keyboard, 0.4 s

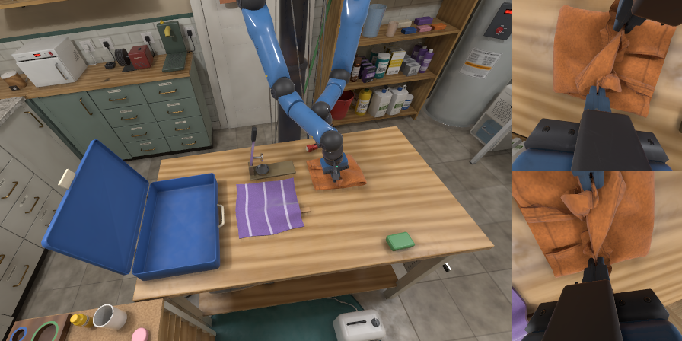R 269 791 619, 24 97 3, 97 -24 8, 4. L 275 791 745, 27 92 -29, -96 25 -12, 3. Base. Camera 837, -6 75 65, 100 8 0

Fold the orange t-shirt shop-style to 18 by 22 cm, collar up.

R> a1 r2 k1 j3 z40 L> a1 r2 s1 e1 j3 z38
